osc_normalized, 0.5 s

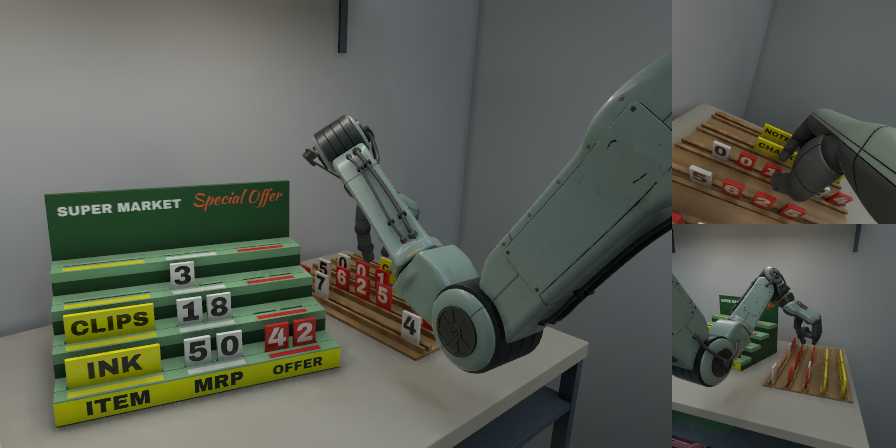R 684 2 102, 22 -2 -98, 24 -97 7, 10, tips 19 36 148, 21 77 150, 8 52 89, -14 48 80. Base. Camera -169 424 416, 90 -35 -27, -36 -93 3

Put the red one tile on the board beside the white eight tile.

[0.047, -0.102, -0.116, 0.006, -0.006, -0.093, 0.83, 0.000, 0.000, 0.000, 0.000, 0.000, 0.000, 0.000, 0.000, 0.000, 0.000, 0.000, 0.000, 0.000, 0.000, 0.000]
